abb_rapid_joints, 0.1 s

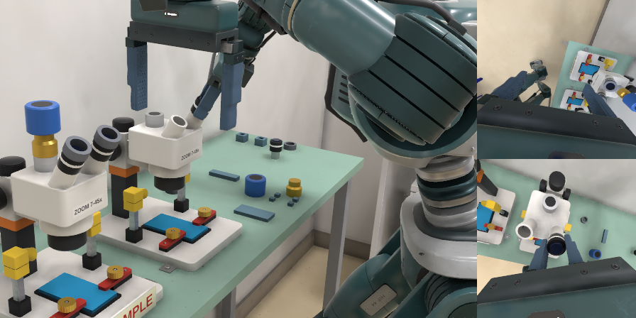R joints 113 14 -96 120 -96 96 94, 385 -29 243, 47 -17 -86, 11 -96 25, 31. L joints 152 76 -120 113 -64 112 -72, 329 366 351, 1 0 -100, 94 -35 1, 110. Torso joints 362. Base. Camera 175 1018 541, 12 -93 -35, -99 -15 4
T_ROB_R: MoveAbsJ [112.7,14.3,-96.5,120.0,-96.2,95.5,94.0], vmax, fine, tool0;
T_ROB_R: g_MoveTo 31.4;
T_ROB_L: MoveAbsJ [152.1,75.6,-119.9,113.2,-64.2,111.8,-71.6], vmax, fine, tool0;
T_ROB_L: g_MoveTo 110.0;
Set_torso [361.8];
Set_base [0.0,0.0,0.0];

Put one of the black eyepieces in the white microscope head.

T_ROB_R: MoveAbsJ [112.7,14.3,-96.6,120.1,-96.3,95.5,94.2], vmax, fine, tool0;
T_ROB_R: g_MoveTo 43.4;
Set_base [0.1,0.0,0.0];
